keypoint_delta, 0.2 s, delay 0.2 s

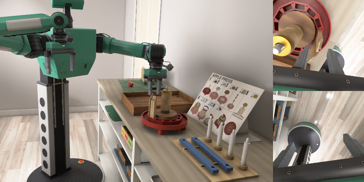R -324 209 1100, 0 100 0, -64 0 -77, 110. L 106 331 1243, 0 100 -1, -84 0 -53, 40. Base. Camera 530, 1 26 97, 100 -5 0

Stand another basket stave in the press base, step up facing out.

R501500500 L507492581497499501499499498 B500500500
